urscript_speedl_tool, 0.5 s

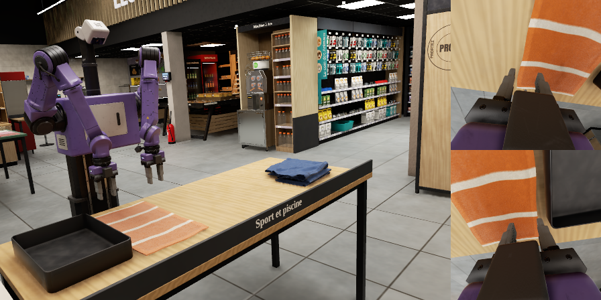R -498 421 1321, 0 100 0, -72 0 -70, 46. L -337 417 1482, 0 100 0, -72 0 -70, 44. Base. Camera 1361, -1 20 98, 100 7 0

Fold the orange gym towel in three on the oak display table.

speedl(in_tool([-0.013, 0.000, 0.018, 0.00, 0.00, 0.00]), a=5) # right
rq_move(131) # right
speedl(in_tool([-0.015, 0.004, 0.019, 0.00, 0.00, 0.00]), a=5) # left
rq_move(135) # left
set_base([0.000, 0.000, 0.000])
